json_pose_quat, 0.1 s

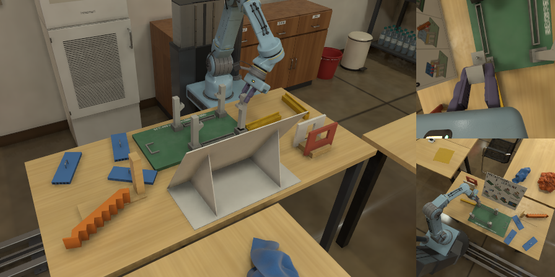R 513 -185 178, 1 -57 -82, -100 0 -1, 21. Base. Camera 1393 -872 809, -68 42 -60, 51 86 2
{"arm": {"position": [0.513, -0.185, 0.178], "rotation": [0.207, 0.674, -0.676, 0.213], "gripper": 0.021}, "base": [0.000, 0.000, 0.000]}

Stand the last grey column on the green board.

{"arm": {"position": [0.514, -0.185, 0.177], "rotation": [0.209, 0.674, -0.677, 0.210], "gripper": 0.012}}
